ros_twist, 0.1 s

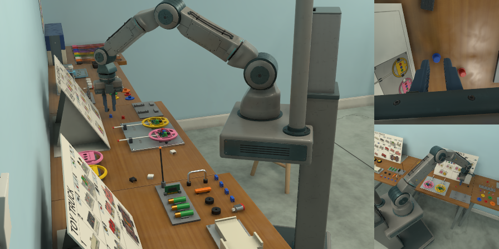R 683 -63 40, 0 0 -100, -86 -51 -1, 22. Base. Camera -94 1601 674, 24 -90 -37, -97 -25 -3

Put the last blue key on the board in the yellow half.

twist: {linear: {x: 0.000, y: 0.000, z: -0.064}, angular: {x: 0.00, y: 0.00, z: 0.00}}
gripper: {position: 0.022}
cmd_vel: {linear: {x: 0.000, y: 0.000}, angular: {z: 0.00}}
